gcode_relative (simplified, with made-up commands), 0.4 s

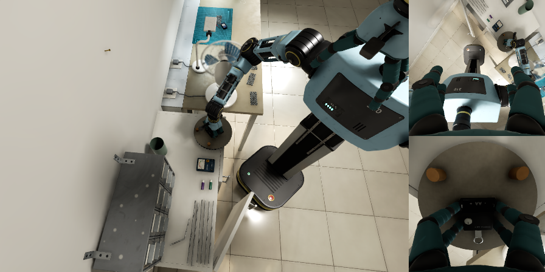R 312 -391 840, 0 0 -100, -6 -100 0, 55, tips 19 -34 131, 19 37 131, -19 35 131, -19 -31 131. L 281 -56 1550, 0 0 -100, 0 -100 0, 112, tips 19 66 131, 19 -66 131, -19 -66 131, -19 66 131. Camera 667 -27 1856, -26 -33 -91, -77 64 -1

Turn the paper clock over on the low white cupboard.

T1 G91 G1 X-10.8 Y5.4 Z-3.8 A-0.4 B0.2 C-28.6 S39.7
